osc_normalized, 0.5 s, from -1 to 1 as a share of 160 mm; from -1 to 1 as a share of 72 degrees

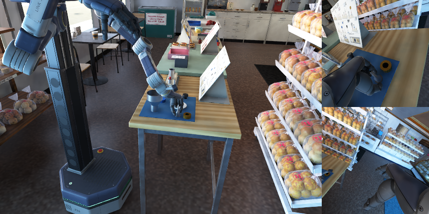R 492 -361 1322, 17 21 -96, 98 7 19, 96, tips 15 -12 123, 21 106 124, 4 106 125, -13 107 122, -28 104 102. L 594 33 851, 20 -10 -97, -45 -90 0, 20, tips 16 -22 124, 15 -69 126, 6 -44 74, -10 -41 66, -22 -39 59. Base. Camera 849 -998 1460, -28 83 -48, 94 34 2

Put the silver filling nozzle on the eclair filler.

[0.000, 0.000, 0.000, 0.000, 0.000, 0.000, -1.00, 0.000, 0.000, 0.000, 0.000, 0.000, 0.000, 0.000, 0.000, 0.000, 0.000, 0.000, 0.000, 0.000, 0.000, 0.000, 0.001, 0.004, -0.037, 0.000, 0.000, 0.000, 0.86, -0.004, -0.042, 0.000, 0.002, 0.057, 0.001, 0.000, 0.000, 0.000, 0.000, 0.000, 0.000, 0.000, 0.000, 0.000, 0.000, 0.000, 0.000]
